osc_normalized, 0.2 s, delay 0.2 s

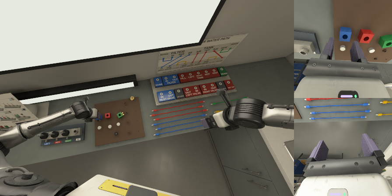R 370 -269 331, 7 5 -100, 52 -85 -1, 94. L 293 396 85, 0 0 -100, 31 -95 0, 47. Base. Head 12 69. Camera 215 12 837, 36 8 -93, 21 -98 0

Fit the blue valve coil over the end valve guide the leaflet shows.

[0.000, 0.000, 0.000, 0.000, 0.000, 0.000, -1.00, 0.000, -0.005, -0.009, 0.002, 0.000, 0.014, 0.00, 0.000, 0.000, 0.000, 0.000, 0.000]
